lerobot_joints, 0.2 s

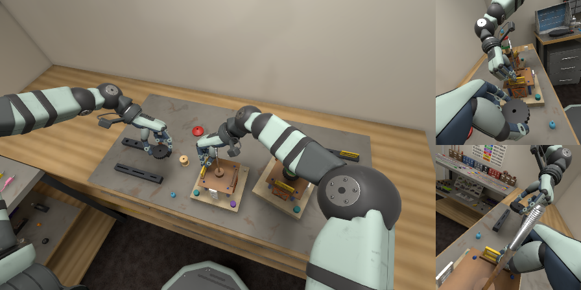R joints 111 4 48 70 0 -55 -56, 474 83 130, -44 7 -89, 9 100 3, 0, tips 13 33 104, 14 44 106, 5 38 55, -8 36 48. L joints 135 41 15 90 -12 -63 -54, 461 217 168, -48 -26 -84, -48 88 0, 30, tips 13 -9 104, 12 -66 105, 6 -37 55, -8 -35 49. Torso joints 679. Base. Camera 219 -87 675, 50 23 -83, 32 -94 -7
{"right_j1.pos": 110.7, "right_j2.pos": 4.4, "right_j3.pos": 47.8, "right_j4.pos": 70.0, "right_j5.pos": -0.5, "right_j6.pos": -55.0, "right_j7.pos": -56.4, "right_grip.pos": 0, "right_thumb_x.pos": 13.3, "right_thumb_y.pos": 32.7, "right_thumb_z.pos": 104.2, "right_index_x.pos": 14.3, "right_index_y.pos": 43.7, "right_index_z.pos": 105.6, "right_middle_x.pos": 5.5, "right_middle_y.pos": 37.8, "right_middle_z.pos": 54.5, "right_ring_x.pos": -8.2, "right_ring_y.pos": 35.6, "right_ring_z.pos": 48.4, "left_j1.pos": 134.9, "left_j2.pos": 40.8, "left_j3.pos": 14.7, "left_j4.pos": 90.1, "left_j5.pos": -11.8, "left_j6.pos": -62.8, "left_j7.pos": -53.7, "left_grip.pos": 37, "left_thumb_x.pos": 13.1, "left_thumb_y.pos": -9.1, "left_thumb_z.pos": 104.3, "left_index_x.pos": 12.2, "left_index_y.pos": -66.5, "left_index_z.pos": 105.2, "left_middle_x.pos": 5.5, "left_middle_y.pos": -36.9, "left_middle_z.pos": 54.6, "left_ring_x.pos": -8.2, "left_ring_y.pos": -34.7, "left_ring_z.pos": 48.7, "t1.pos": 679.5, "forward.pos": 0.0, "left.pos": 0.0, "turn_left.pos": 0.0}

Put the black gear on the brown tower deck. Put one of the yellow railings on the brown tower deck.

{"right_j1.pos": 110.3, "right_j2.pos": 4.3, "right_j3.pos": 47.7, "right_j4.pos": 69.8, "right_j5.pos": -0.6, "right_j6.pos": -54.9, "right_j7.pos": -56.5, "right_grip.pos": 0, "right_thumb_x.pos": 14.7, "right_thumb_y.pos": 40.5, "right_thumb_z.pos": 101.6, "right_index_x.pos": 14.5, "right_index_y.pos": 40.8, "right_index_z.pos": 103.3, "right_middle_x.pos": 5.5, "right_middle_y.pos": 37.8, "right_middle_z.pos": 54.5, "right_ring_x.pos": -8.2, "right_ring_y.pos": 35.7, "right_ring_z.pos": 48.4, "left_j1.pos": 134.9, "left_j2.pos": 40.8, "left_j3.pos": 14.7, "left_j4.pos": 90.1, "left_j5.pos": -11.8, "left_j6.pos": -62.8, "left_j7.pos": -53.7, "left_grip.pos": 19, "left_thumb_x.pos": 13.2, "left_thumb_y.pos": -16.9, "left_thumb_z.pos": 103.7, "left_index_x.pos": 13.5, "left_index_y.pos": -59.8, "left_index_z.pos": 104.6, "left_middle_x.pos": 5.5, "left_middle_y.pos": -36.9, "left_middle_z.pos": 54.5, "left_ring_x.pos": -8.2, "left_ring_y.pos": -34.7, "left_ring_z.pos": 48.6, "t1.pos": 679.5, "forward.pos": 0.0, "left.pos": 0.0, "turn_left.pos": 0.0}
